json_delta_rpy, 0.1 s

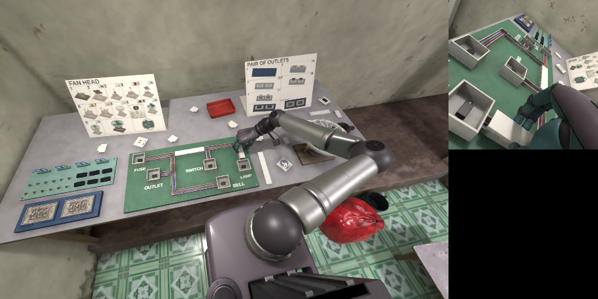R 468 -38 874, 0 21 -98, 0 98 21, 22, tips 15 26 124, 24 63 125, 6 62 125, -10 43 56, -22 41 51. Base. Camera 11 138 1609, 54 -11 -84, -20 -98 0

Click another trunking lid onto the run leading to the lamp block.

{"arm": {"position": {"x": -1.0, "y": 0.1, "z": -1.8}, "grip": 0.07, "thumb": {"thumb_x": -0.3, "thumb_y": 2.1, "thumb_z": -0.9}, "index": {"index_x": 0.5, "index_y": -1.6, "index_z": -0.3}, "middle": {"middle_x": -0.7, "middle_y": -1.0, "middle_z": -1.0}}}
